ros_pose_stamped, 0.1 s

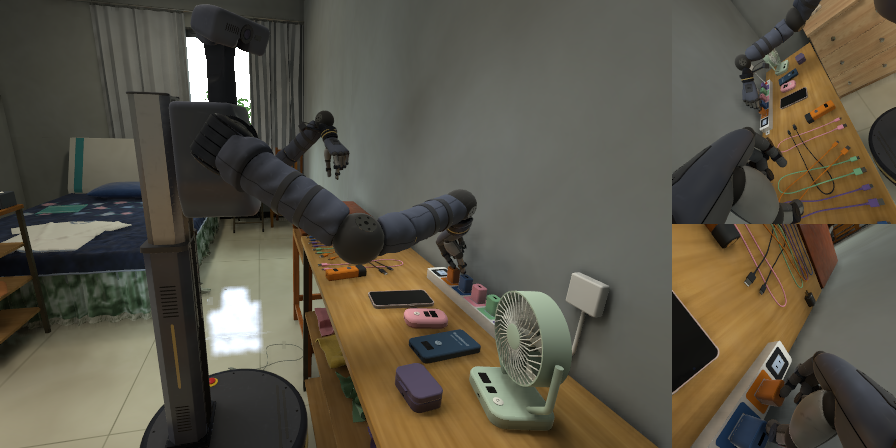R 656 -186 83, 42 -12 -90, 0 99 -13, 19, tips 15 21 124, 15 66 123, 7 44 74, -10 40 66, -21 39 60. L 395 270 274, 1 0 -100, -29 96 0, 28, tips 15 -17 124, 15 -76 125, 6 -43 74, -10 -40 66, -21 -39 60. Base. Camera 139 -950 442, 21 94 -28, 98 -21 3
right_pose: {position: {x: 0.6558, y: -0.1861, z: 0.0828}, orientation: {x: -0.014, y: 0.974, z: -0.064, w: 0.215}}
right_gripper: {position: 0.0188}
right_thumb: {thumb_x: 0.0147, thumb_y: 0.0210, thumb_z: 0.1240}
right_index: {index_x: 0.0151, index_y: 0.0658, index_z: 0.1229}
right_middle: {middle_x: 0.0067, middle_y: 0.0438, middle_z: 0.0736}
right_ring: {ring_x: -0.0097, ring_y: 0.0400, ring_z: 0.0663}
right_little: {little_x: -0.0215, little_y: 0.0391, little_z: 0.0599}
left_pose: {position: {x: 0.3954, y: 0.2701, z: 0.2740}, orientation: {x: -0.147, y: 0.989, z: -0.001, w: 0.003}}
left_gripper: {position: 0.0278}
left_thumb: {thumb_x: 0.0150, thumb_y: -0.0169, thumb_z: 0.1242}
left_index: {index_x: 0.0151, index_y: -0.0761, index_z: 0.1254}
left_middle: {middle_x: 0.0063, middle_y: -0.0434, middle_z: 0.0739}
left_ring: {ring_x: -0.0098, ring_y: -0.0398, ring_z: 0.0659}
left_little: {little_x: -0.0215, little_y: -0.0391, little_z: 0.0599}
base: {forward: 0.0000, left: 0.0000, turn_left: 0.000}

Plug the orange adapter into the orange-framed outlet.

right_pose: {position: {x: 0.6546, y: -0.1932, z: 0.0573}, orientation: {x: -0.017, y: 0.977, z: -0.078, w: 0.200}}
right_gripper: {position: 0.0256}
right_thumb: {thumb_x: 0.0148, thumb_y: 0.0208, thumb_z: 0.1240}
right_index: {index_x: 0.0151, index_y: 0.0794, index_z: 0.1270}
right_middle: {middle_x: 0.0066, middle_y: 0.0439, middle_z: 0.0738}
right_ring: {ring_x: -0.0098, ring_y: 0.0400, ring_z: 0.0664}
right_little: {little_x: -0.0210, little_y: 0.0391, little_z: 0.0597}
left_pose: {position: {x: 0.3996, y: 0.2685, z: 0.2731}, orientation: {x: -0.147, y: 0.989, z: 0.000, w: 0.001}}
left_gripper: {position: 0.0275}
left_thumb: {thumb_x: 0.0152, thumb_y: -0.0167, thumb_z: 0.1241}
left_index: {index_x: 0.0151, index_y: -0.0758, index_z: 0.1253}
left_middle: {middle_x: 0.0063, middle_y: -0.0432, middle_z: 0.0740}
left_ring: {ring_x: -0.0098, ring_y: -0.0398, ring_z: 0.0653}
left_little: {little_x: -0.0212, little_y: -0.0391, little_z: 0.0600}
